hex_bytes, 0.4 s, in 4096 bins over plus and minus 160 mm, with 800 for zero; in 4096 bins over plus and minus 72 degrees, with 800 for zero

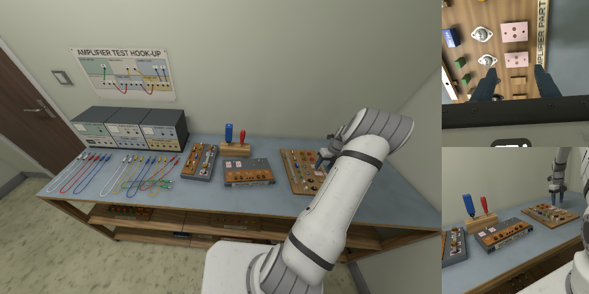R 562 635 517, -1 100 -1, 100 1 -7, 56. Base. Camera 717, 0 68 73, 100 0 0

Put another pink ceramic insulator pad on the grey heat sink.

8008308E28047FC8117D0800800800
